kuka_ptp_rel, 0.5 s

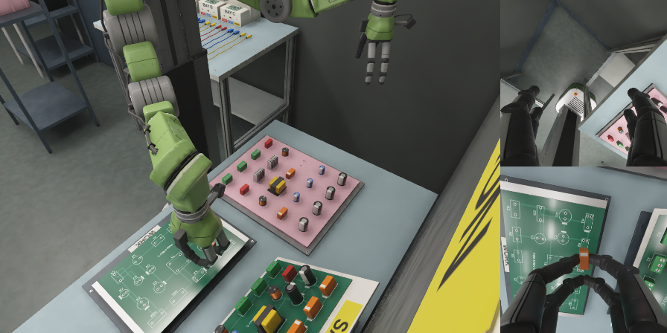R joints 25 10 29 69 128 139 88, 502 -392 68, 0 1 -100, 97 24 0, 6, tips 18 -10 145, 18 12 145, -18 4 145, -18 -5 145. L joints 14 -18 81 55 106 164 -138, 473 294 192, 0 0 -100, 64 -77 0, 126, tips 18 74 147, 18 -74 147, -18 -74 147, -18 74 147. Torso joints 815. Base. Camera 829 -576 682, -49 50 -71, 73 68 -3

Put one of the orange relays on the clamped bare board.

R: PTP_REL {A1 3.86, A2 5.55, A3 -6.35, A4 -3.24, A5 4.92, A6 -7.29, A7 9.56}
R: GRIP(0.0)
